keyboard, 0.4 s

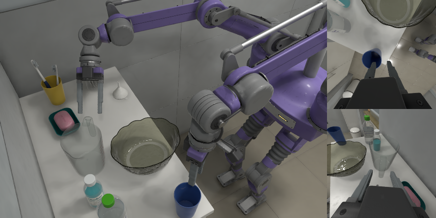R -239 695 628, 0 64 -76, -100 0 0, 52. L 86 684 383, -4 100 -7, 50 8 86, 32. Camera 827, 0 74 67, 100 0 0

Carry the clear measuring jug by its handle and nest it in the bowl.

R> a1 f25 s28
